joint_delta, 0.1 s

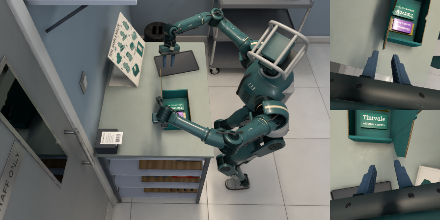R joints 116 39 -106 76 -57 81 -77, 547 -184 214, 6 34 -94, 93 33 18, 37. L joints 116 40 -108 68 -48 83 -60, 560 212 228, 3 -45 -89, -100 -8 1, 28. Torso joints 345. Base. Camera 517 1005 1438, 3 -58 -82, -100 -3 -1

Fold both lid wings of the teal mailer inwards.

R470445510365560545540493 L500500500500500500500500 B500500500
